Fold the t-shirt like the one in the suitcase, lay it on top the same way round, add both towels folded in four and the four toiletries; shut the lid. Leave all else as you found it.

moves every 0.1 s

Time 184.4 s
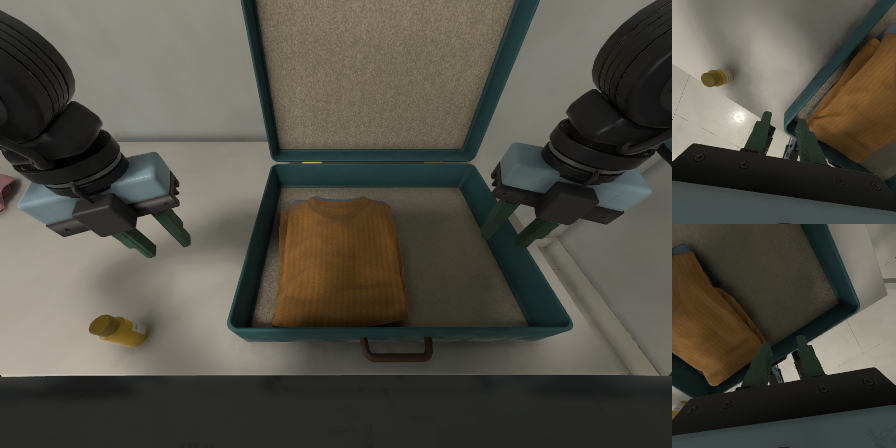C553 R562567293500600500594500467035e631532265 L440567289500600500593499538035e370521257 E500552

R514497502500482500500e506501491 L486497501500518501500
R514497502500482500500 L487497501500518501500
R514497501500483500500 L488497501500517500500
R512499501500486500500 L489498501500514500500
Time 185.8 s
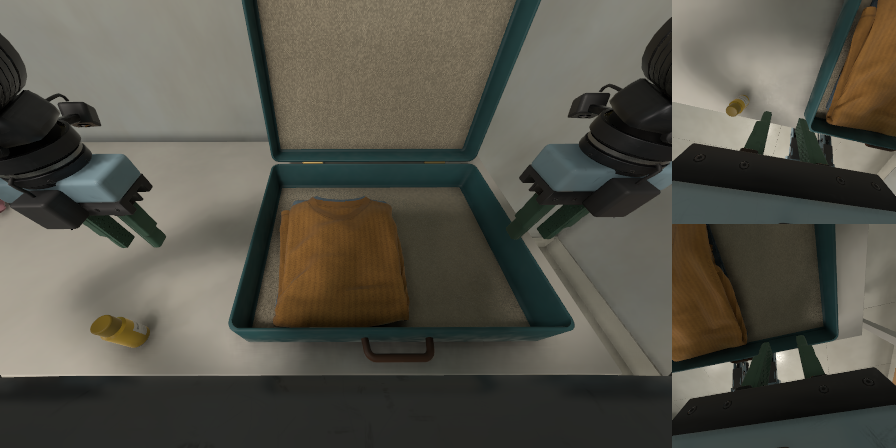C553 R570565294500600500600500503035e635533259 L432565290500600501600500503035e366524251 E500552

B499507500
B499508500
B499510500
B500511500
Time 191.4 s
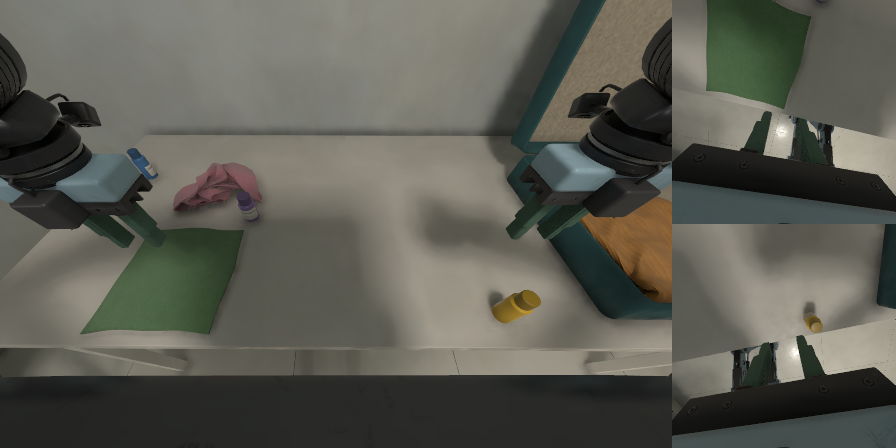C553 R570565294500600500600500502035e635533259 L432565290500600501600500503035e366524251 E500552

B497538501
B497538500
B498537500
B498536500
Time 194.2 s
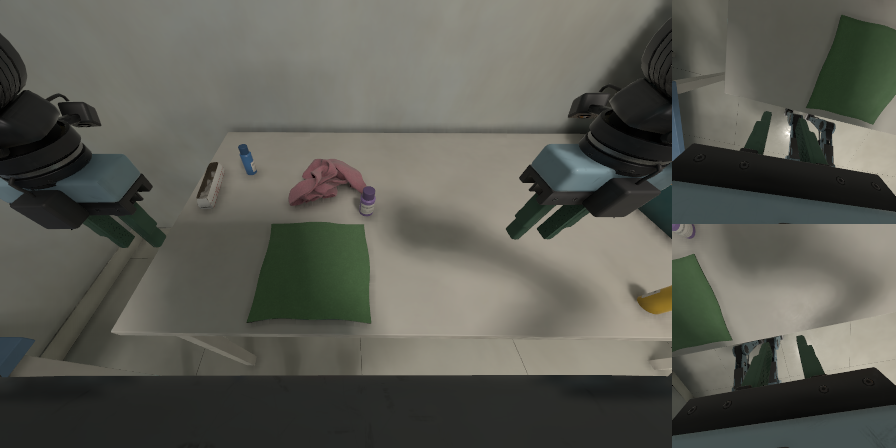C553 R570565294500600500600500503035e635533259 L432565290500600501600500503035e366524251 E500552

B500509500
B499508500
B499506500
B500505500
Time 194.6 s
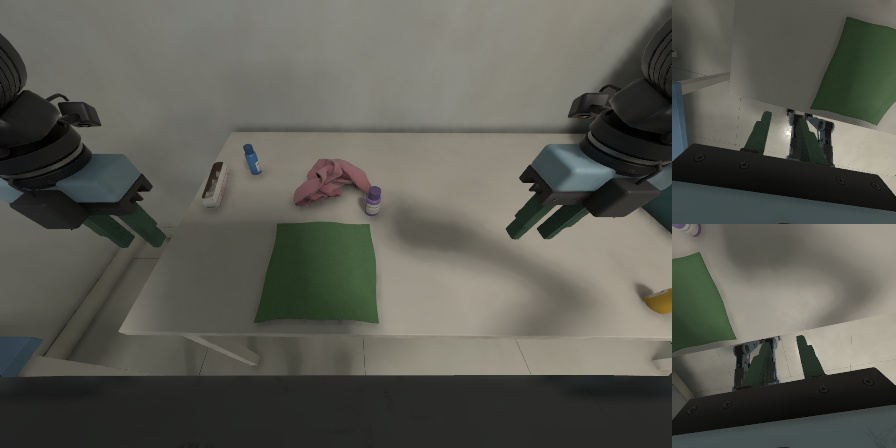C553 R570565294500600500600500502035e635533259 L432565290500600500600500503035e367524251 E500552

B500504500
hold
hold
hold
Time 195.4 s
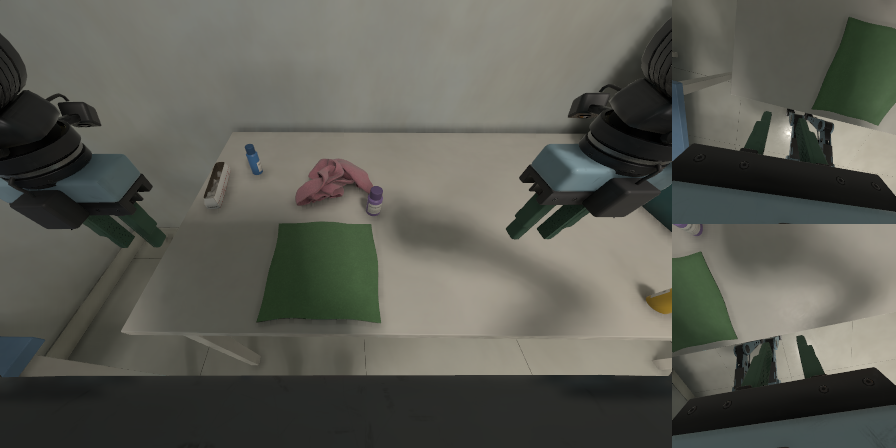C553 R570565294500600500600500503035e635533259 L432565290500600501600500503035e367524251 E500552

hold
E500498
E500491
E500487
hold
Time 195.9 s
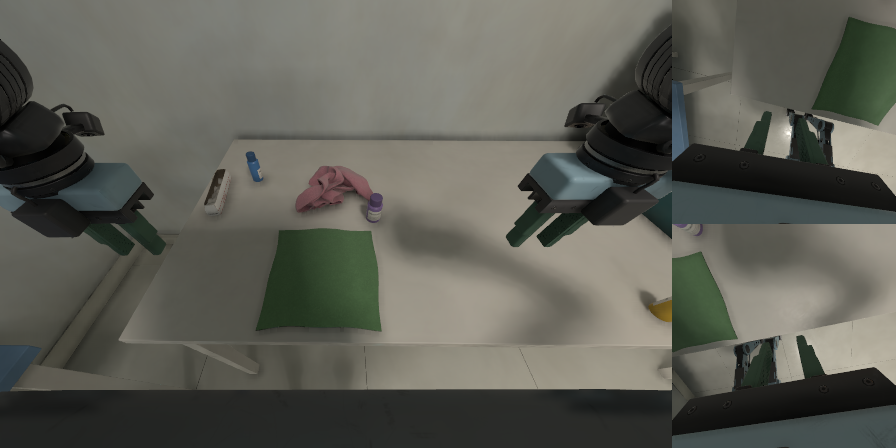C551 R570566293500600500600500502035e635534258 L432566290500600500600500503035e367525251 E500550

hold
hold
hold
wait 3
B498501500
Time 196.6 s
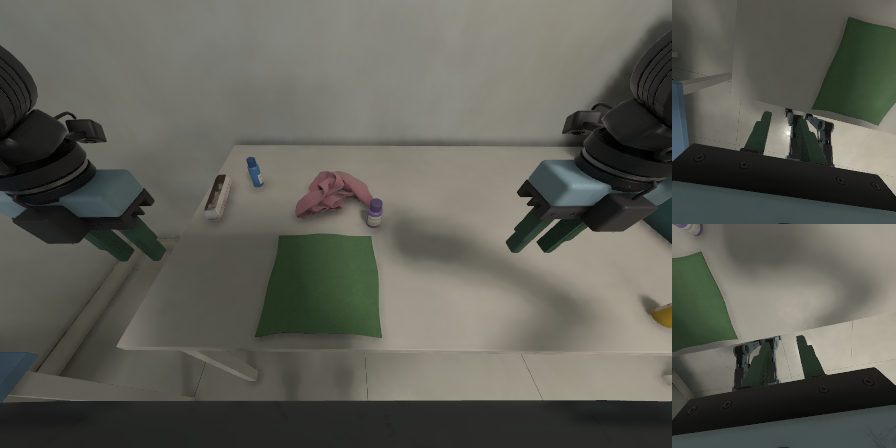C550 R570566293500600500600500502035e635534258 L432566289500600500600500503035e367525251 E500549

B489504500
B475509501
B463513502
B460514502
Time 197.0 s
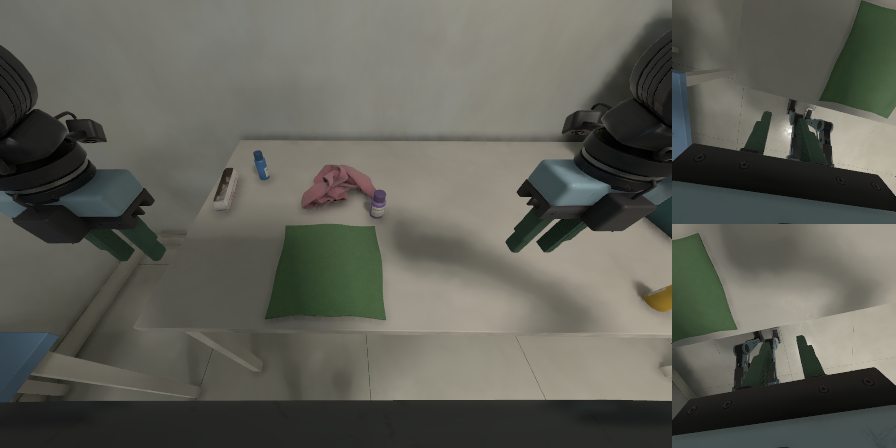C550 R570566293500600500600500502035e636534261 L432566289500600500600500503035e367525253 E500549

B467512501
B482507500
hold
hold
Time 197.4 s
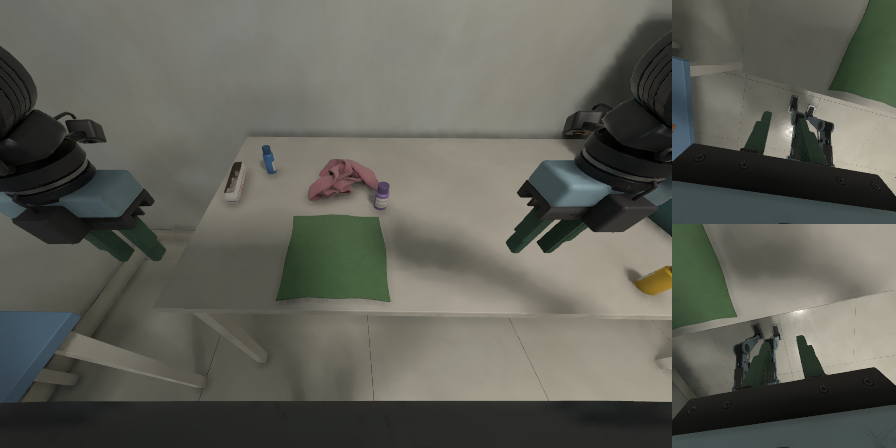C550 R570566293500600500600500502035e635534258 L432566289500600501600500503035e366525251 E500549

hold
hold
hold
hold
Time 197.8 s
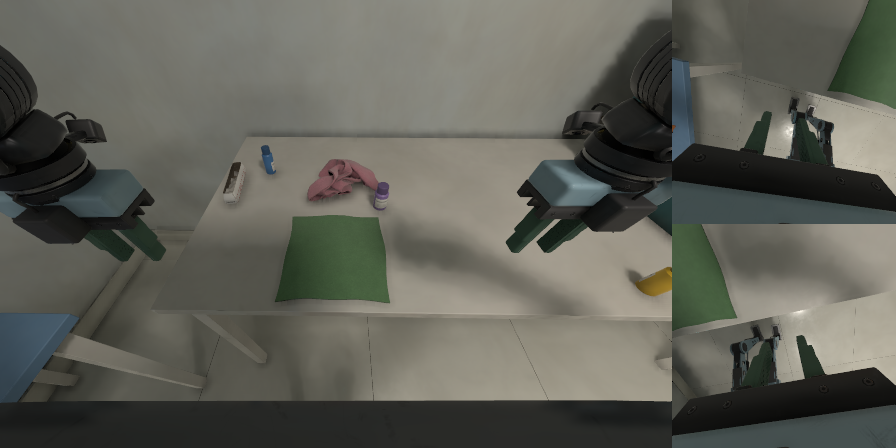C550 R570566293500600500600500502035e635534259 L432566289500600501600500503035e367525251 E500549

hold
R494506501502500500500 L506506501502500500500
R486513501504500500500 L512513502504500500500
R479522503506500500500 L519521503506501500500
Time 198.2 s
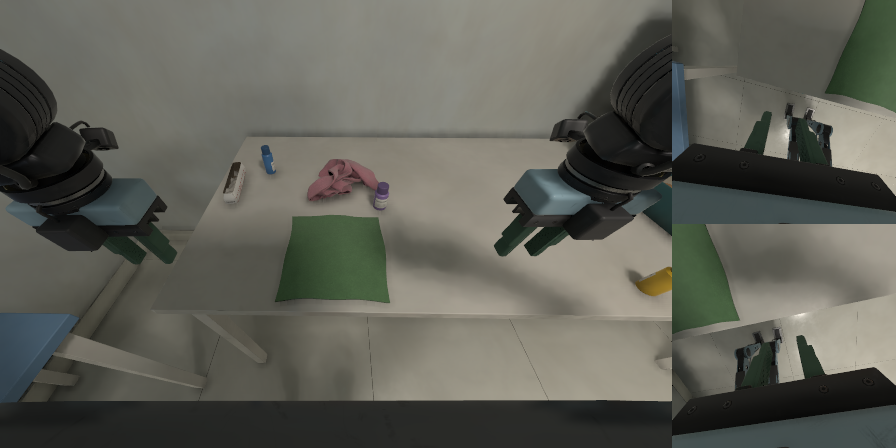C550 R566570293500600504600500502035e634535260 L436570290500600504600500503035e367526252 E500549

R473527504508501500497 L524526504507501500497
R471529504509501500497 L527529504508501500500
R470529504509500500500 L527529504509500499500
R470529504508500500500 L526529504509500499500e515505521
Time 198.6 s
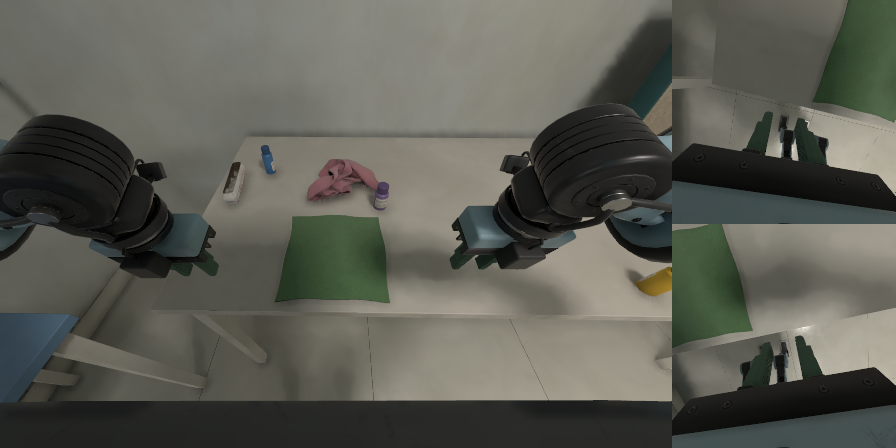C550 R553583295500599516600500502032e629540267 L447583292500599516600500502032e372529261 E500549

R470529504508501500500 L526529505509501499500
R470529504509501500500 L527528505509501499500
R471530503509500500500 L527529504508501500500
R471529503509500500500e474514521 L527528504508501500500
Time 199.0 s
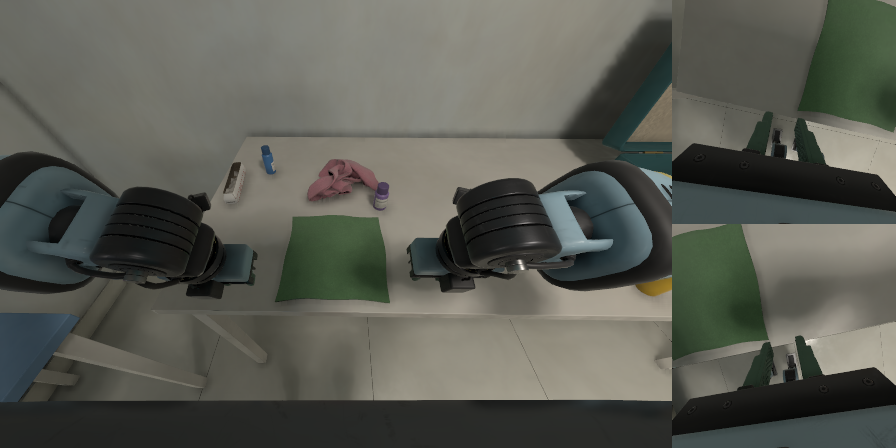C550 R540595296500596528600500501032e619547277 L458595294499596528600500501032e381533271 E500549

R470529504509500500500e472515521 L527528504509500499500
R470528504509500500500e470520519 L526528504509500499500
R471527503509500500497 L525527504509501500497
R477522503507501500500 L521522504507501500497
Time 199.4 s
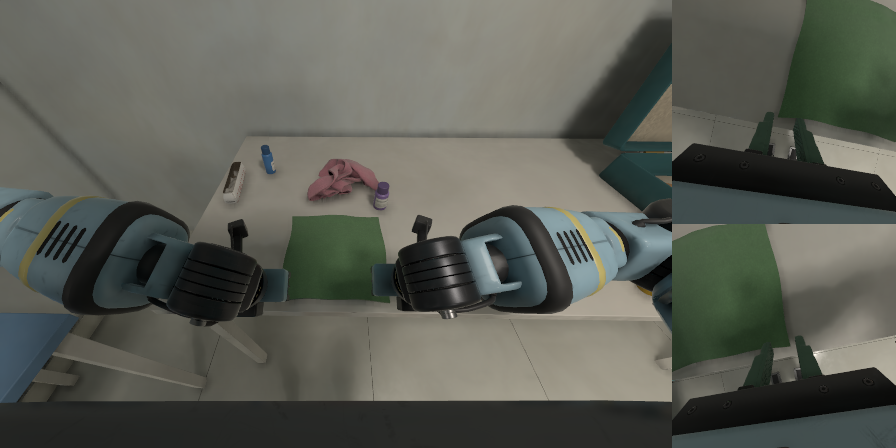C550 R528607297500592540600500501029e606554285 L469607296500591541600500500029e393541282 E500549

R484516502505500500500 L516516502505500500500e519510512
R491509501503500501500 L508508501
hold
R500500500500500500500
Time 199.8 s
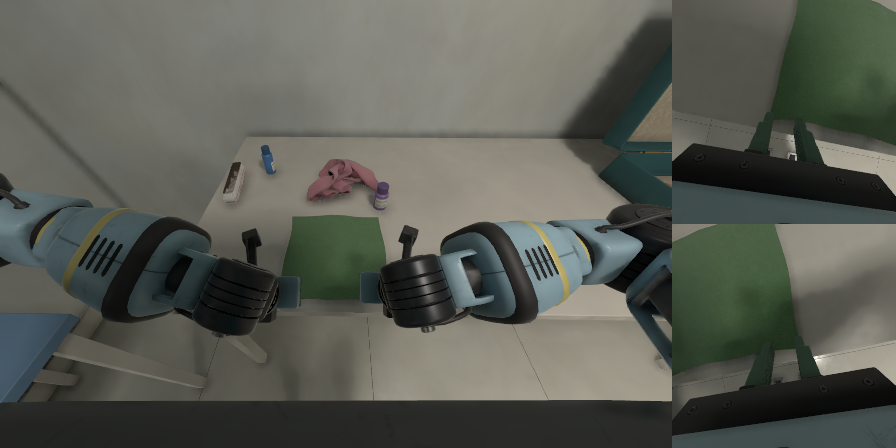C550 R524610297500590543600500500029e601558287 L472610297499590543600501500029e398544285 E500549

hold
L500500500
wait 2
R500504500 L500503501
R500508501 L500507502
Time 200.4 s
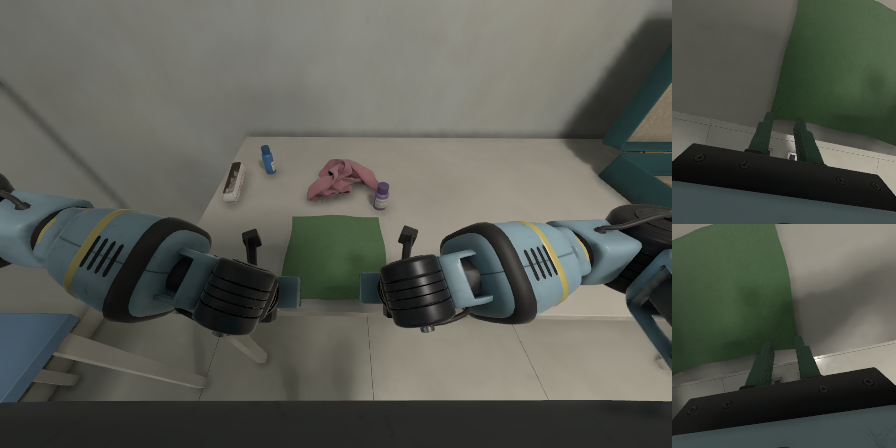C550 R524611297500590543600500500029e601558287 L472611297499590543600500500029e398544285 E500549

R501513501 L500512503
R501516502 L500515504
R501518502 L501517505500501499500
R501517501 L501516505
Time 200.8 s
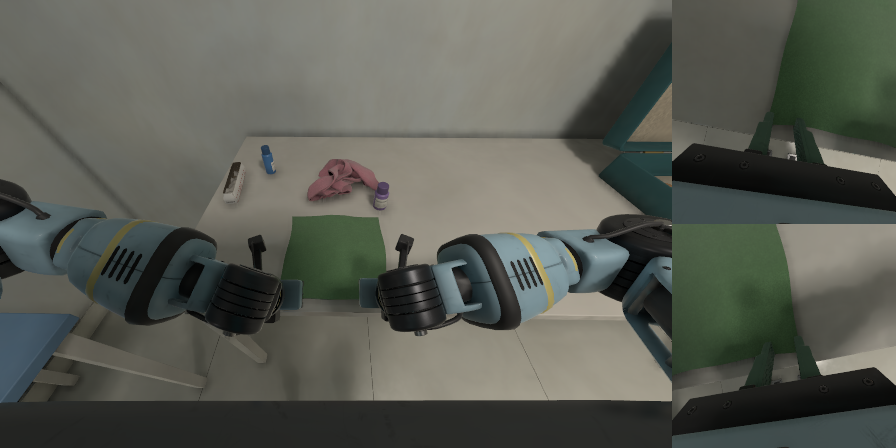C550 R525618298500590543600500500029e601562286 L472618299500590543600500500029e398548285 E500549

R501514501 L500513504
R500510501 L500509502
R500506500 L500504501
R500502500
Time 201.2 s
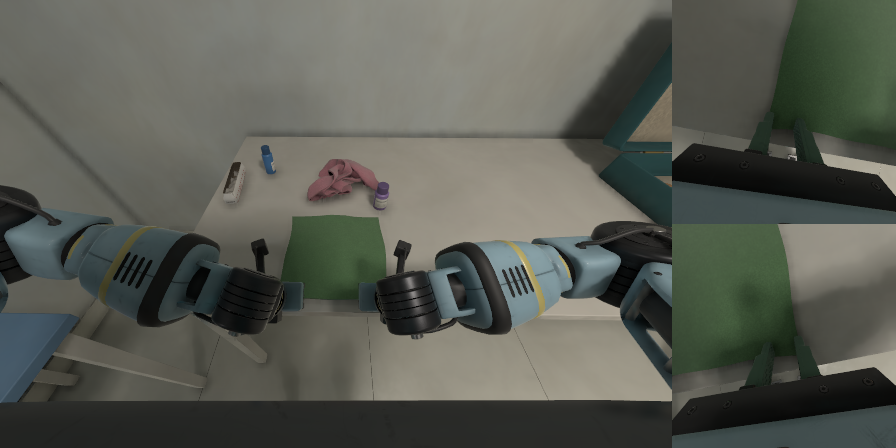C550 R525622298500590543600500500029e601564285 L472621300500590543600500500029e398550285 E500549

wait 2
L500501500
R500501500 L500502500
R500503500 L500503500
R500504500 L500503500
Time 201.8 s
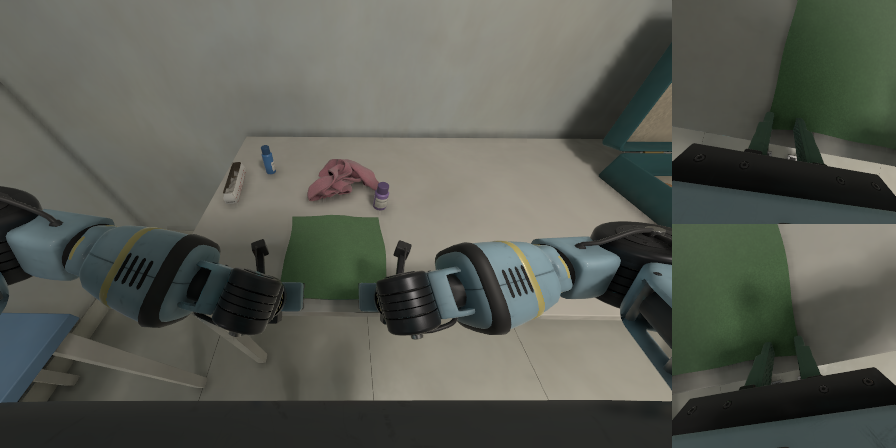C550 R525622298500590543600500500029e601564285 L472621300501590543600500500029e398550285 E500549

R500503500 L500503500
L500503500
R500503500500500500497 L500503500500500500497
R499503500 L501503500
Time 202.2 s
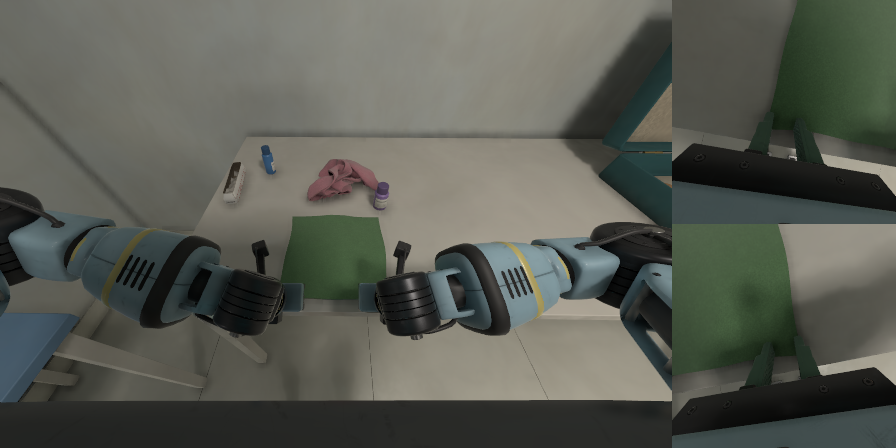C550 R525622299499590544600500500026e601565285 L472622300501590544600500500027e398551285 E500549

R499503500499500500496 L502503500500500500495
R499503500
R499503500500500499495 L501503500499500500496
R498503500 L502503500
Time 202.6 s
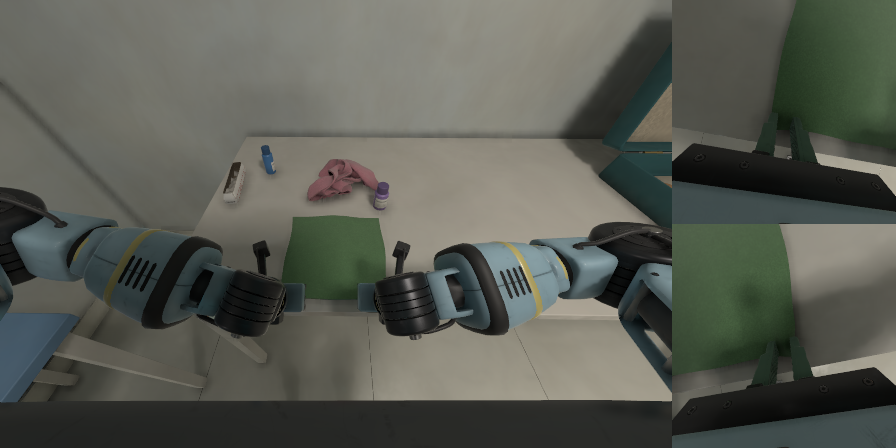C550 R524622299500590544600500500018e600565285 L473622300501590544600500500019e399551285 E500549

R498503500499500500495 L502502500499500500494
R498503500 L502502500
R499503500499500500496 L502503500500500500496
R498503500 L502503500
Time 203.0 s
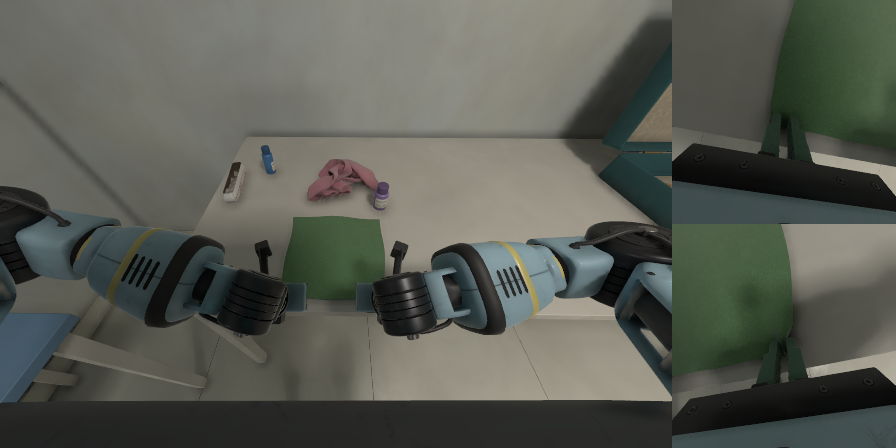C550 R523622299500590544600500500011e600565286 L474622300501590544600500500011e400551285 E500549

R498503500500500500497 L502502500500500500497
R498503501
R498503500 L502503500499500500495
R498503500
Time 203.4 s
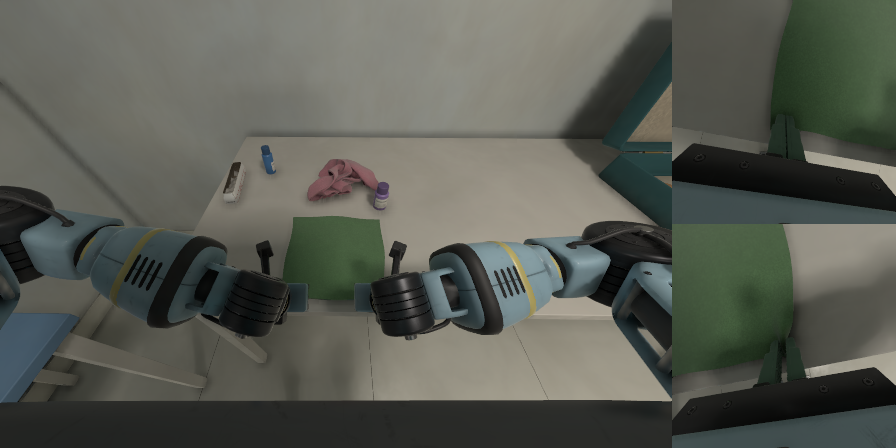C550 R523622299500590544600500500008e599565286 L474622300500590544600500500000e401551286 E500549

L501502500
hold
hold
R499502500
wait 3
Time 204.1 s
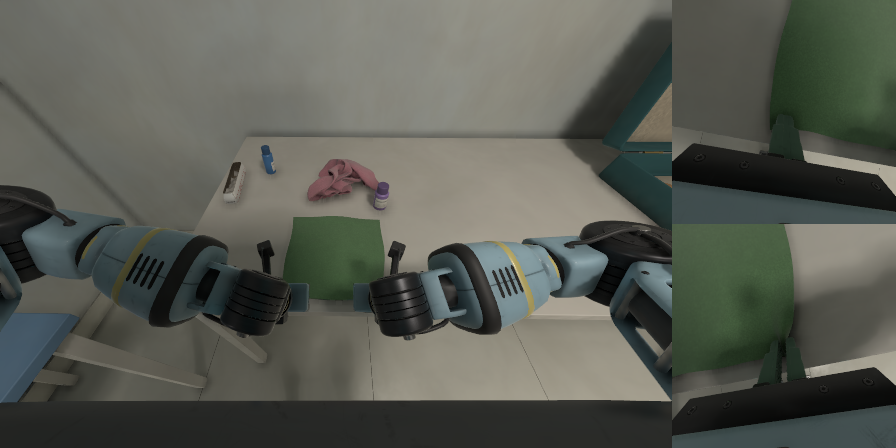C550 R522622299500590544600500500008e599565286 L475622300500590544600500500000e401551286 E500549

L501498501499500500500
L501496501497500500500
L502494502496500501500
L501493501497500501500
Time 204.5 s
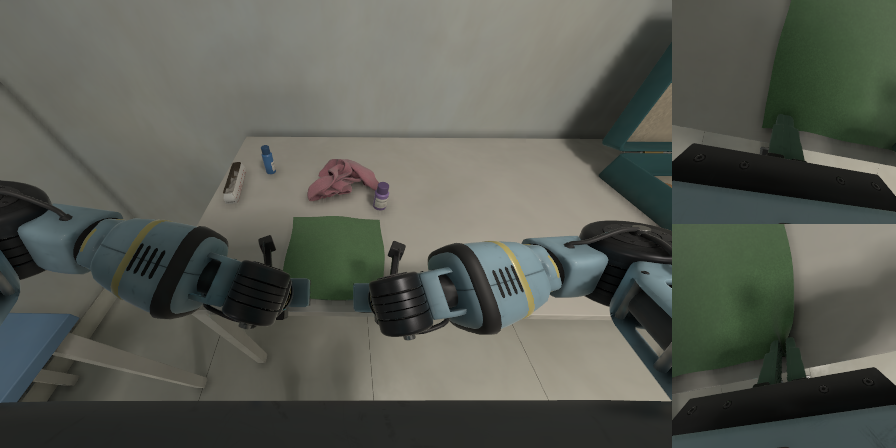C550 R522622298500590544600500500008e599565286 L475620300500592540600500500000e401550286 E500549

L501495501498500500500
hold
hold
hold
R500500500
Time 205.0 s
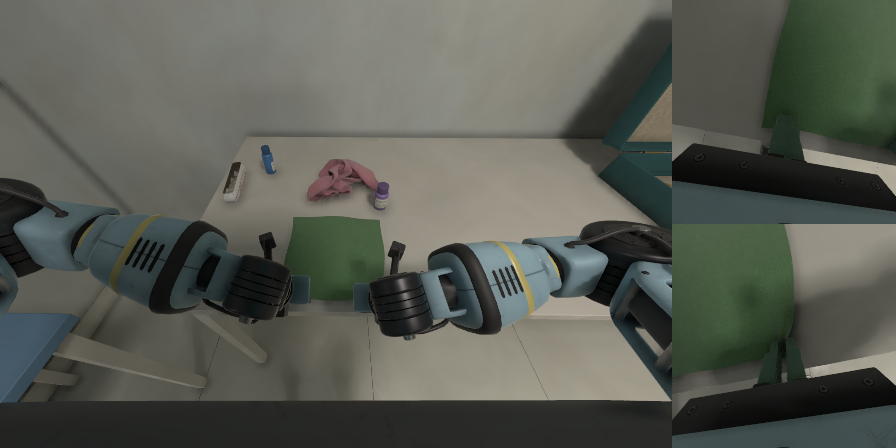C550 R522622298500590544600500500008e599565286 L475619300500592539600500500000e401549286 E500549

hold
hold
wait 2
L500500500499500500512
L500499500497500500535
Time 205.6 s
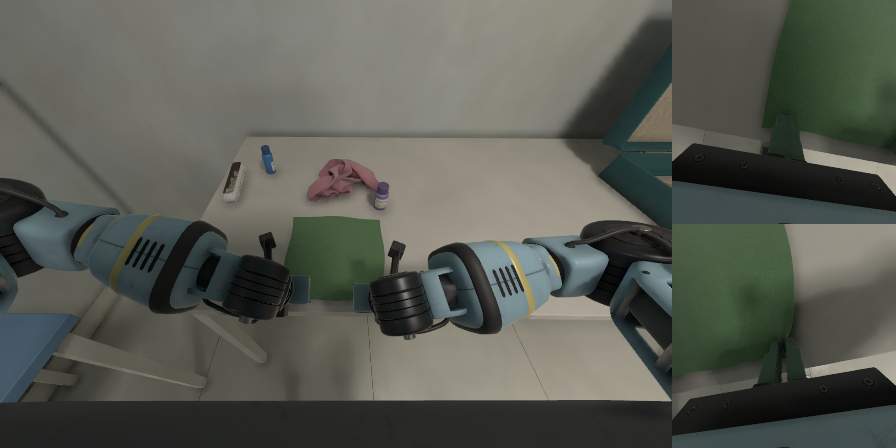C550 R522622298500590544600500500008e599565286 L475619300500592538600500500005e401549286 E500549

L500499501495500500500
L501499501494500500527
L501499501495500500500
L500499501496500500500
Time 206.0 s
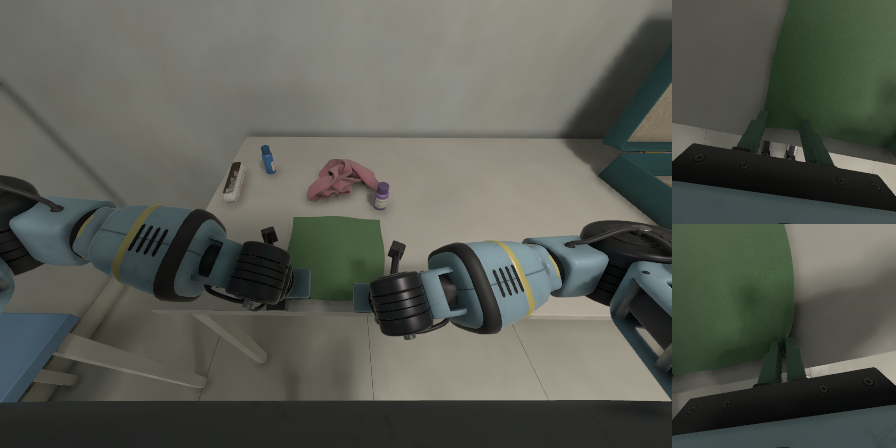C550 R522622298500590544600500500008e599565286 L476618301500595531600500500046e401548286 E500549

L500500500
hold
hold
L500504500
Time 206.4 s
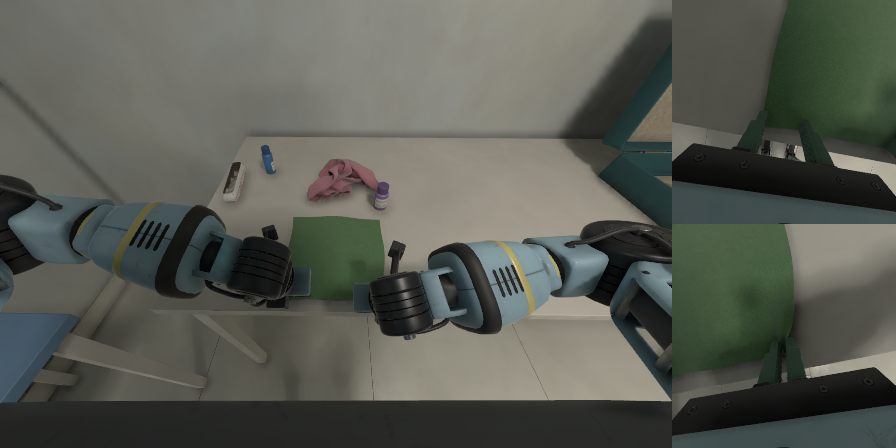C550 R522622298500590544600500500008e599565286 L476618301500596530600500500046e401548286 E500549

L500507500
L499509500
L499508500
hold
